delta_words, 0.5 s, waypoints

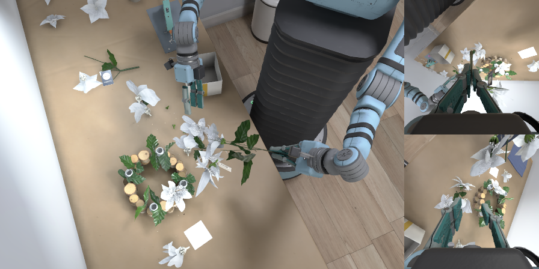R -42 1007 523, 6 82 -57, -52 -46 -72, 42. L 203 942 336, -53 76 39, -26 29 -92, 3. Camera 1230, -1 92 39, 100 1 0

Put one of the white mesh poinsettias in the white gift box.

R left 15 down 37 near 19 tipaway 2 cw 28 tipright 18 L right 27 down 1 near 17 tipaway 9 ccw 11 tipright 5 close 2
